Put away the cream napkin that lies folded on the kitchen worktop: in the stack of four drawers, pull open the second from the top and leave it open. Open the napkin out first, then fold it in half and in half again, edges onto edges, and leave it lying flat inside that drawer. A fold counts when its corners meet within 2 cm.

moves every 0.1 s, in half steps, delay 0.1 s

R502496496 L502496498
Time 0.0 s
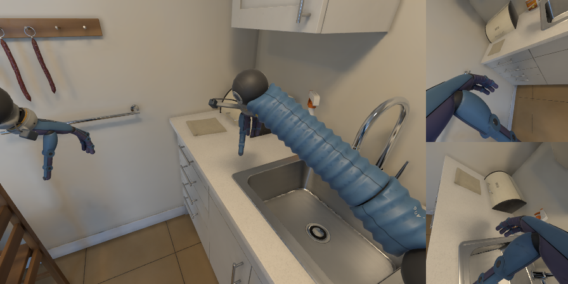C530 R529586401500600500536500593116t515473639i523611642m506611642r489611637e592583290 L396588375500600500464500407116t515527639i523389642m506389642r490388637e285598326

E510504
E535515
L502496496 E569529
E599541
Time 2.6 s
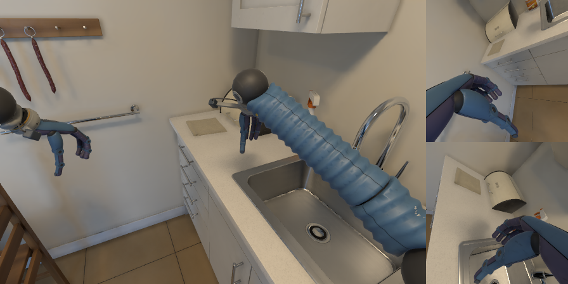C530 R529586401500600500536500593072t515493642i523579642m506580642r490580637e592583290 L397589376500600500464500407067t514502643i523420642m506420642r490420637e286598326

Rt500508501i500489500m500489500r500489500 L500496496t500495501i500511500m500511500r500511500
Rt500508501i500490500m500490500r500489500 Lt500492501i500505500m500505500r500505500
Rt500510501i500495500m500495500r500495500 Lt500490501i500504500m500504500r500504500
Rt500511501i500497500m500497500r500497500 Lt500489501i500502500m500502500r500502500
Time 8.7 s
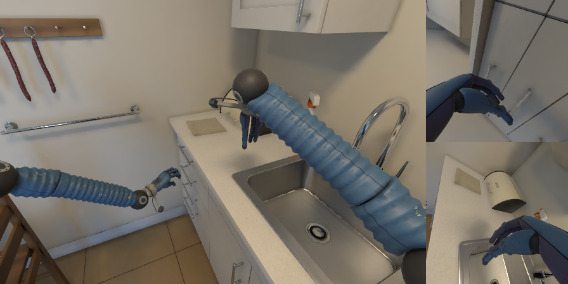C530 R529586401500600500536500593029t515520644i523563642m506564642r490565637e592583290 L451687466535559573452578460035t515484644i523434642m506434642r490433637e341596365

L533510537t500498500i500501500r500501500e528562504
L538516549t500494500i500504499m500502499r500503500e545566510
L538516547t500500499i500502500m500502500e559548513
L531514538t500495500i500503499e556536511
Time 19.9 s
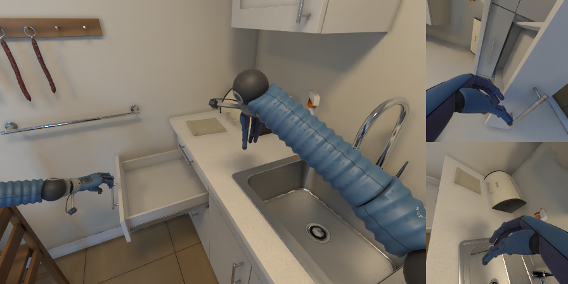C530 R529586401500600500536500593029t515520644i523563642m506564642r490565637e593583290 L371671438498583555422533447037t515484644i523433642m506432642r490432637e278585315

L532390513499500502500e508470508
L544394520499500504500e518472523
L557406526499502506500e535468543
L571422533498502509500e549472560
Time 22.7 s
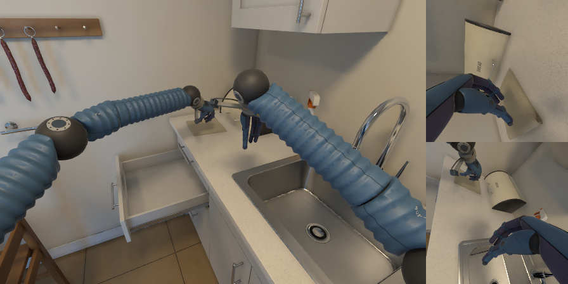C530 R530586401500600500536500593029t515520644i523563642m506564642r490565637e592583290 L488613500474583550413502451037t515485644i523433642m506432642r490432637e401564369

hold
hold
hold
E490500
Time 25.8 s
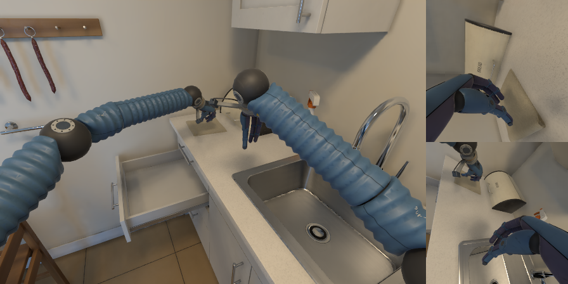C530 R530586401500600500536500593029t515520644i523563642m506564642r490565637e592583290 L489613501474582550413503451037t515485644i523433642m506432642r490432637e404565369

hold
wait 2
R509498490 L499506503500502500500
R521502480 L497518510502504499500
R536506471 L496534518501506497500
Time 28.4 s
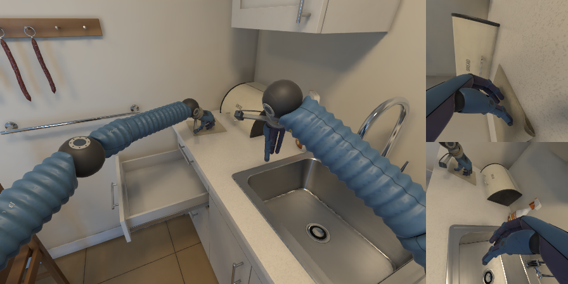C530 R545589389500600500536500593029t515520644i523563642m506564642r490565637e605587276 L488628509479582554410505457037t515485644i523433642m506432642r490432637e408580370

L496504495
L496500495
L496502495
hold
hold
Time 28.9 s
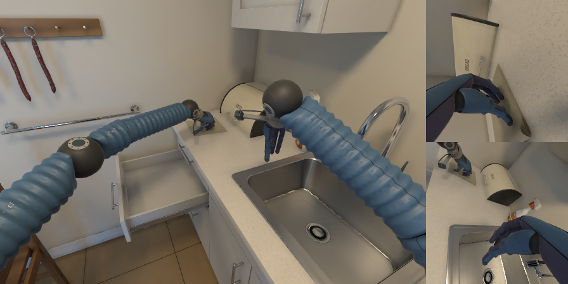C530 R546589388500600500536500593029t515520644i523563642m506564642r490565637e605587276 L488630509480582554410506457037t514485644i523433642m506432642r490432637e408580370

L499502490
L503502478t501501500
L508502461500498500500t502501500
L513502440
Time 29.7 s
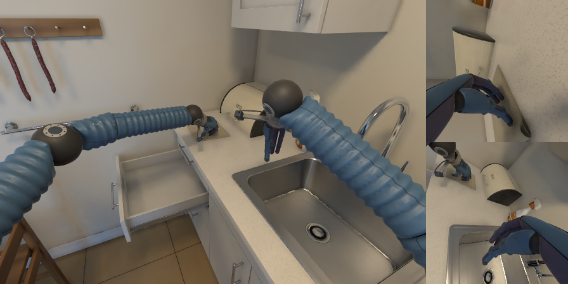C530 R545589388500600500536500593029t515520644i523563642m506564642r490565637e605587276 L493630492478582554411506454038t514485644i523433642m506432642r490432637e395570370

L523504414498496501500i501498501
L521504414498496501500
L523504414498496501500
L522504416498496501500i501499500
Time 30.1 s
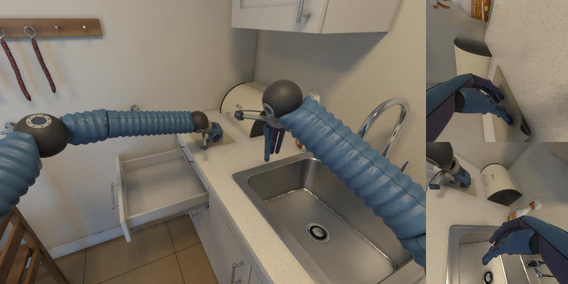C530 R545589388500600500536500593029t515520644i523563642m506564642r490565637e605587276 L498630474477581553413506452037t515484644i523432643m506432642r490432637e389562369

L523504418
L521504421498496501500
L520504428
L516504442
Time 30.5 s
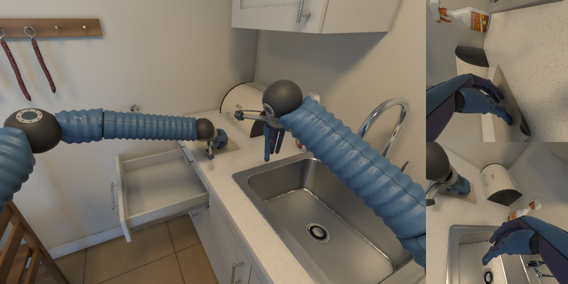C530 R545589388500600500536500593029t515520644i523563642m506564642r490565637e605587276 L503630458475581552414506450037t515484644i523432642m506432642r490432637e386558368

L510504461498498501500t502501500
L504504480
Lt502502500
hold
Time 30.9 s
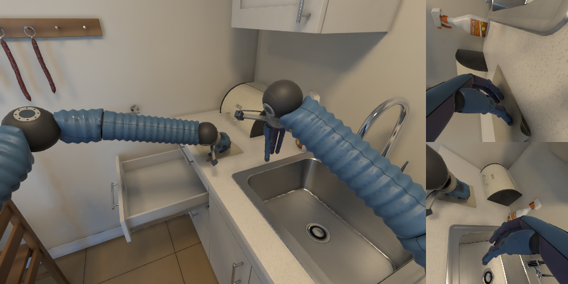C530 R546589388500600500536500593029t515520644i523563642m506564642r490565637e605587276 L505630452475582552414506449037t515485644i523432642m506432642r490432637e386557368

hold
L500490500t500497500i500502500m500502500r500502500
L505472502497498499500t500495500i500505500m500504500r500504500e518494498
L517454507494494496500m500504500r500504500e533490497
L527446510489486493500t500494500i500503499m500501500r500505500e546496497
L530460513483480489500t501480500i499510497m499505499r500506500e557506499
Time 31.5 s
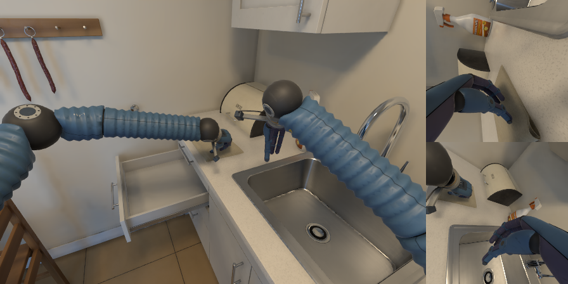C530 R546589389500600500536500593029t515520644i523563642m506564642r490565637e605587276 L507625453475583550415506447029t515480644i523437642m506435642r490435637e388555367

L530482515481476488500t500501500i500500501m500502500r500501500e560524503
L530492515480476486500r500498500e558530503
L529494516480474486500i500495502m500499501e559530501
L526496514482474485500e559528499
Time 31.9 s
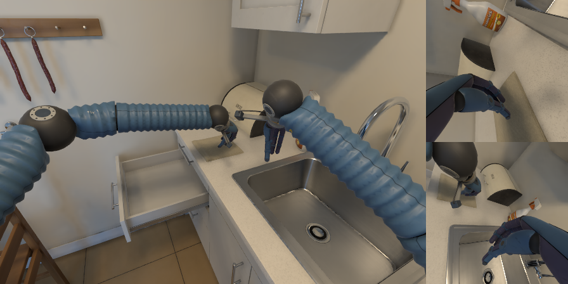C530 R546589389500600500536500593029t515520644i523563642m506564642r490565637e605587276 L514621455475591534425504434022t515476645i523439642m506438641r490438637e398556367

L528494514482474485500
L528496514480476486500
L526496514480476486500
L526496514480474486500
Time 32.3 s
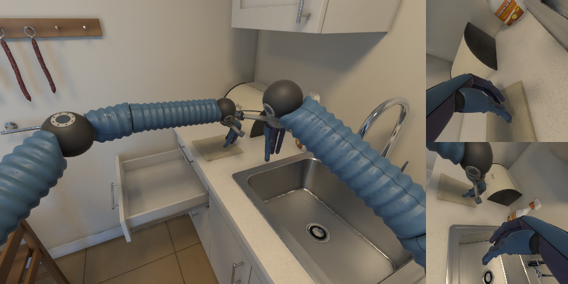C530 R546589388500600500536500593029t515520644i523563642m506564642r490565637e605587276 L520621457481597516440501420027t515480644i523438643m506438642r490437637e410561366

L526496514482474485500
L524498515482476485500
L522504514483478487500
L518516509486482490500
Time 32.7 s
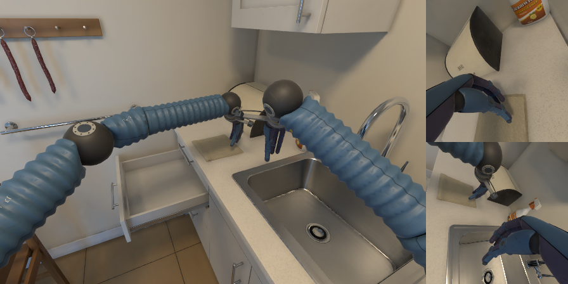C530 R546589388500600500536500593029t515520644i523563642m506564642r490565637e605587276 L527621460490599498455494411027t515480644i523438643m506438642r490437637e422567365

L512526504491486492500
L503530501496492495500
L499528498
L495518498
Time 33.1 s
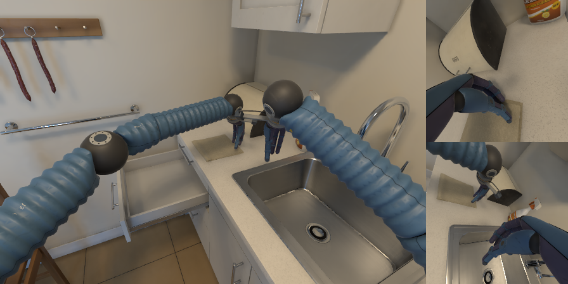C530 R546589389500600500536500593029t515520644i523563642m506564642r490565637e605587276 L531626461496599490464489407027t515480644i523438643m506438642r490437637e429572364

hold
hold
L499496496
L496496495
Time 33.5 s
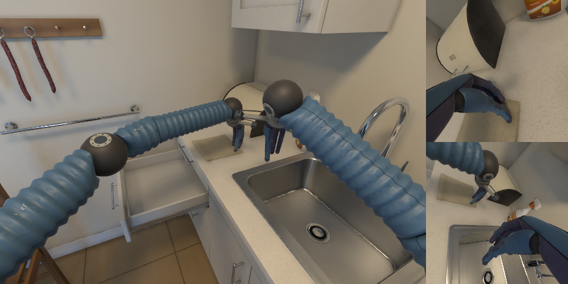C530 R546589388500600500536500593029t515520644i523563642m506564642r490565637e605587276 L530629461496599490464489407027t515480644i523438643m506438642r490437637e428574364

L489494491504500499500
L483492487506500498500
L483504489
L493516492
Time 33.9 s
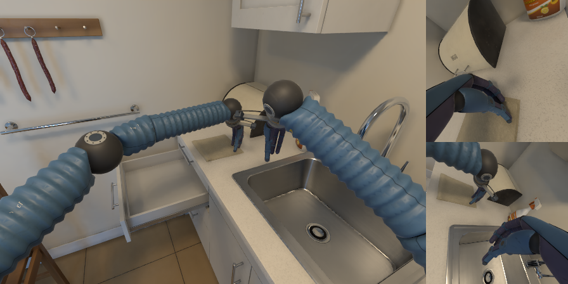C530 R546589389500600500536500593029t515520644i523563642m506564642r490565637e605587276 L529629460497600492464492407027t515480644i523438643m506438642r490437637e423572365

L497520497
L499516498i501499500
L497512497m500499501
L497510497t500499500m500498501
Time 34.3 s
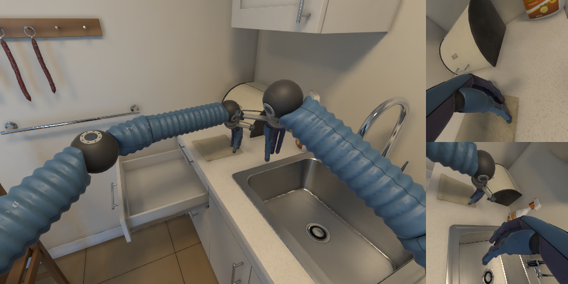C530 R546589388500600500536500593029t515520644i523563642m506564642r490565637e605587276 L529630460497600493464493407027t515480644i522439642m506439641r490437637e422573366

hold
Li500498501
hold
Lm500497502
Li501497501
Lt500499500m501497502
L497508499t500497500i500501501m500501501r500502500
L497508499498502501500t500496500i500501500m500500501r500506500
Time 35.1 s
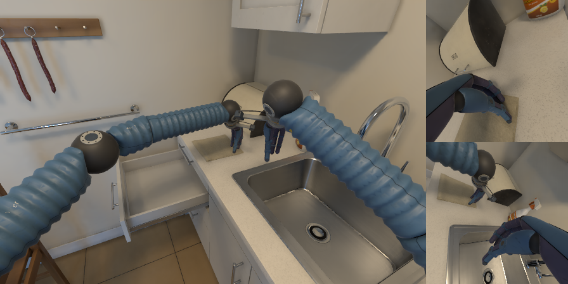C530 R546589388500600500536500593029t515520644i523563642m506564642r490565637e605587276 L529630460497600493464492407027t515480644i523438642m506438642r490437637e422573366

L497506499496502501500t500492500i499503499m500501500
L496506499494502502500t501488500i499505498m500502499r500505500
L497504499494500502500t501488501
L497504499494500502500t501489500i500504499m500502500r500503500
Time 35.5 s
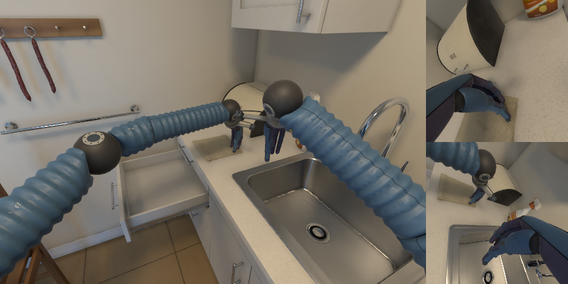C530 R546589388500600500536500593029t515520644i523563642m506564642r490565637e605587276 L529630460496599491463490408020t515476644i522441641m506441641r490443637e424573366

L497504499494500502500i500504500m500502500
L498504501496500501500t501492500r500502500
L498504501496500501500t501492500i500504500m500502501r500503500
L497504499494500502500t501491500m500502501
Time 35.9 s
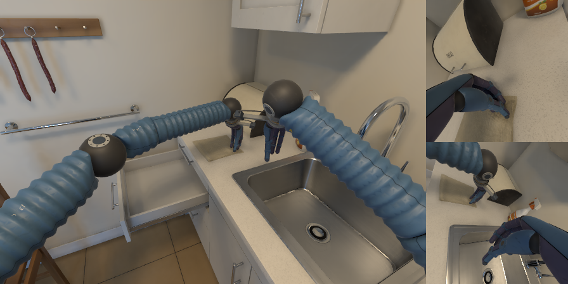C530 R546589388500600500536500593029t515520644i523563642m506564642r490565637e605587276 L529630460495599487464486408011t515470644i522445641m506444640r490446637e427575364

Li500504499m500502500r500503500
L497504497496500501500t501492499i499504499m500502500r500502500
Lt501492499m500502500r500502500
L496506499t501492499i499504499r500502500
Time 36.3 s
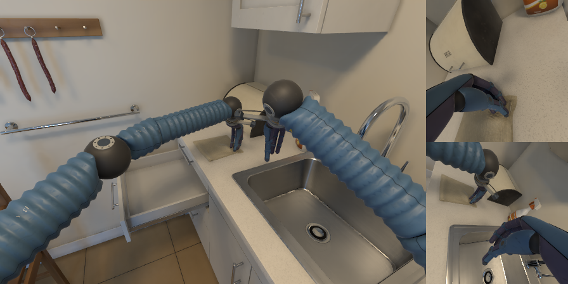C530 R546589388500600500536500593029t515520644i523563642m506564642r490565637e605587276 L529630460494598483464482408004t514467644i523448641m506447640r490449637e431576363

Lt501491500i500505499m500502501r500503500
Lm500502501
Lt501491499i500505499m500502500r500502500
L497506497t501491499m500502500r500502500
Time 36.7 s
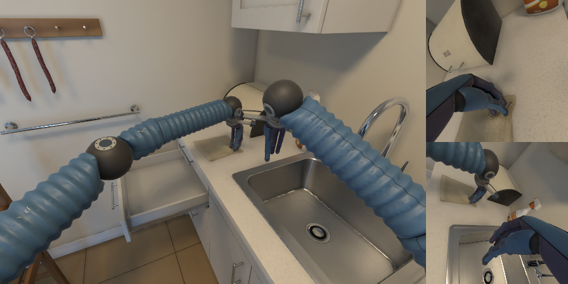C530 R546589388500600500536500593029t515520644i523563642m506564642r490565637e605587276 L529630460493598483464482409000t514465644i523451641m506450641r490452637e432576363

Li499503500m500502500r500502500
Lt501490499m500503500r500503500
Li499503499
Li500503499r500502500
Lt502490499i500503499m500503499
L493498498
L489488499i499503499r500501500
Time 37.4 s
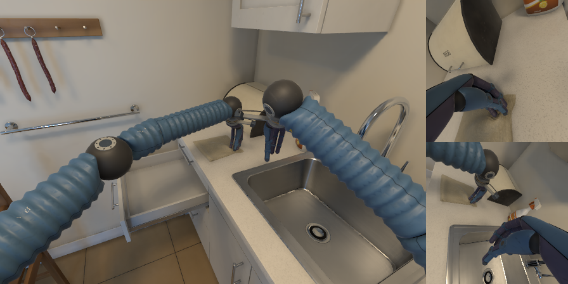C530 R546589388500600500536500593029t515520644i523563642m506564642r490565637e605587276 L529630460493598483464482409000t514464643i522454640m506452641r490456637e432576363

L484474501t502489499i499504499m500503499
L480458503m500504499r500501500
L480454503i499505498r500501500
L484462501i499506498m500504499
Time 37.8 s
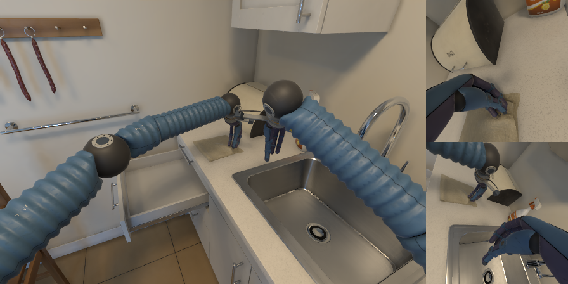C530 R546589389500600500536500593029t515520644i523563642m506564642r490565637e605587276 L526626461493598483464482409000t514461643i523453642m506452642r490457637e429574364

L489478499t501490499
hold
Li498506498m500504499
Lm500504498
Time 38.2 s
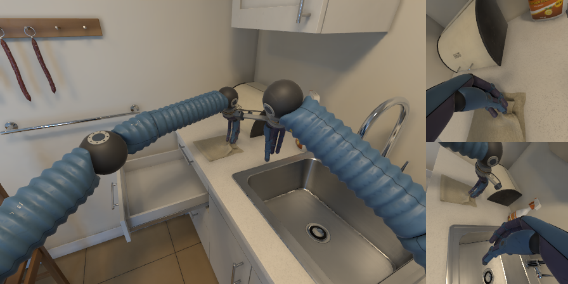C530 R546589388500600500536500593029t515520644i523563642m506564642r490565637e605587276 L525621462493598483464482409000t514461643i523453642m506453642r490458637e429572364

hold
Lt502490499i499507497m500504498
hold
L492498496
hold
L493496498
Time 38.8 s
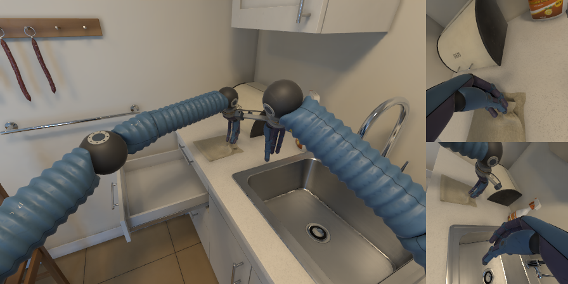C530 R546589388500600500536500593029t515520644i523563642m506564642r490565637e605587276 L524621461493598483464482409000t514461643i524454642m506454643r490458637e428572364

hold
hold
R496502514t499500500i500499500m500499500r500499500 L485488501500500494500
R494508532 L470480506500500487500
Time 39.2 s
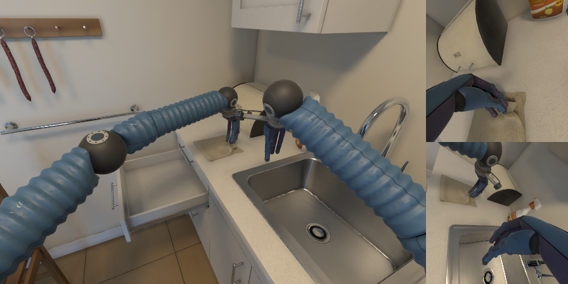C530 R546589389500600500536500593029t515520644i523563642m506564642r490565637e605587276 L524621461494598483464482409000t514461643i524454642m506454643r490458637e428572364

R490516556498500501500r500499500 L452470514498500482500e446498514
R487520574496500501500m500499500r500499500 L446464516496500476500
R488524589496500501500t501500500e447514561 L439462519496500470500
R488530595498500501500 L435472520495500468500
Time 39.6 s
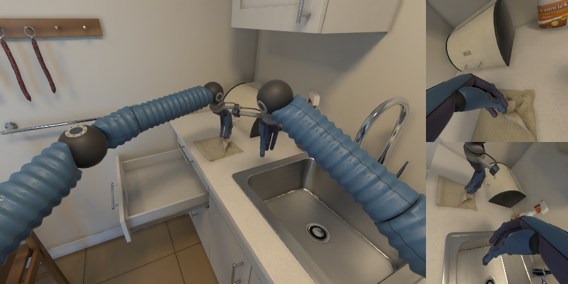C530 R544593402499600498536503593027t514520644i523563642m506563642r490563637e599587283 L516615465508598482461486409000t514461643i524454642m506454643r490458637e414569367

R488532599498500501500 L434482523495500466500
R490526601498500501500 L438490523493500467500
R490526599498500501500 L436504522493502467500e431550509
R490528599498500501500 L439514521493502467500
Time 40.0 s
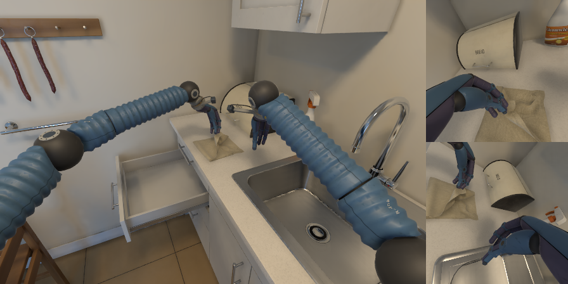C530 R542600423498600494536506593027t515520644i523563642m506563642r490563637e587588296 L504612470531593478459492409000t514461643i524454642m506454642r490458637e393575371

R490530599498500501500 L443518520491502467500
R490530599 L449520518491500469500
R491526592500500500500 L460516514494500477500
R494520580500500500500 L475508508497500484500
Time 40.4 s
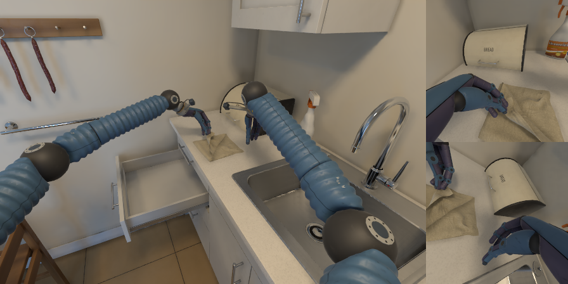C530 R540608444497600492536509593027t515520644i523563642m506563642r490563637e568586309 L493616474551582473457497410000t514461643i524454642m506454642r490458637e379586372

R497514560500500500500 L490500501
R498510539 L499498496499500498500
R500504517
L502494495
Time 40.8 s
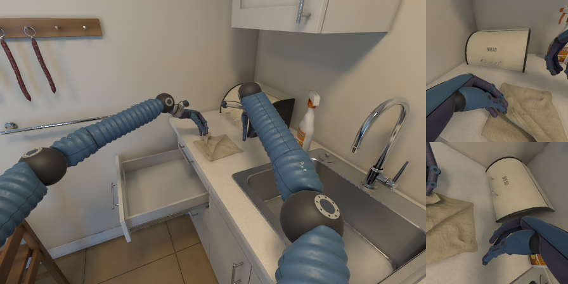C530 R538611456496599490536511593027t515520644i523563642m506563642r490563637e549582318 L491617475554579471456498410000t514461643i524454642m506454642r490458637e376590372

hold
hold
hold
R501496496 L499496496
hold
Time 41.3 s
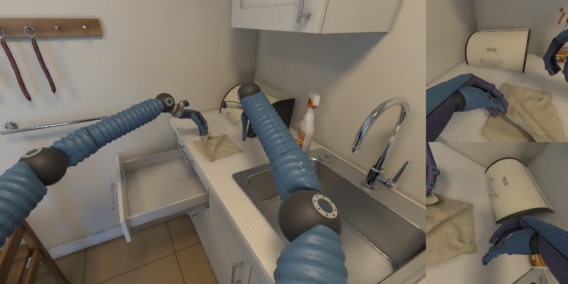C530 R538611457497600491536510593027t515520644i523563642m506563642r490563637e548582319 L491617475554579472456498410000t514461643i524454642m506454642r490458637e376590372

hold
R501496496
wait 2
R489506499
R474518505 L501494497
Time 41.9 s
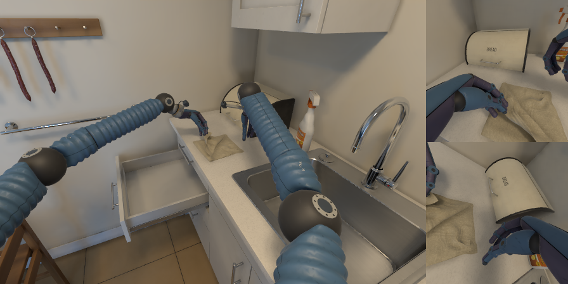C530 R538612457497600491536510593027t515520644i523563642m506563642r490563637e548582319 L491617475554579471456498410000t514461643i524454642m506454642r490458637e375590372

R455532509 L501496497
R445542513
R451544512
R465540508501502502500
